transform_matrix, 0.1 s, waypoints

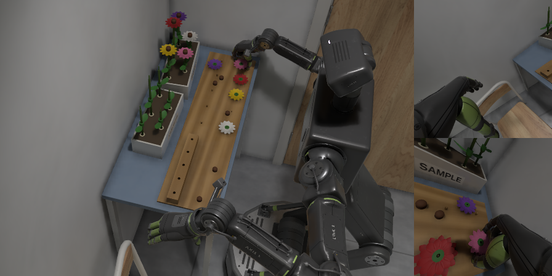R 380 -545 784, -1 0 -100, 86 -51 -1, 39, tips 15 11 125, 15 84 126, 6 44 67, -10 40 60, -21 40 54. L 380 447 1072, 0 0 -100, -100 0 0, 96, tips 15 12 123, 21 -106 124, 4 -106 125, -13 -107 122, -28 -104 102. Base. Camera 221 992 2254, 11 -60 -80, -97 -25 5
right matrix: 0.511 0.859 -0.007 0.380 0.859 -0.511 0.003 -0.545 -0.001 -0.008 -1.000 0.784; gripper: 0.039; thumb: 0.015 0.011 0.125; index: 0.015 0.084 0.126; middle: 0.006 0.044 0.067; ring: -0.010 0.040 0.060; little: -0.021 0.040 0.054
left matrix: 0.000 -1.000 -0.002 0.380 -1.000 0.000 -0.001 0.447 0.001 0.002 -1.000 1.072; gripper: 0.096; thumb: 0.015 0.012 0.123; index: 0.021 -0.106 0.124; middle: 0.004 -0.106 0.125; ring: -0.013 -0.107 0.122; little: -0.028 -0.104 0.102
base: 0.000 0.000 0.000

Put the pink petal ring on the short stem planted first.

right matrix: 0.511 0.860 -0.008 0.380 0.860 -0.511 0.003 -0.539 -0.002 -0.008 -1.000 0.810; gripper: 0.025; thumb: 0.015 0.016 0.125; index: 0.015 0.079 0.126; middle: 0.006 0.044 0.065; ring: -0.010 0.040 0.059
left matrix: 0.000 -1.000 -0.002 0.380 -1.000 0.000 -0.002 0.447 0.002 0.002 -1.000 1.072
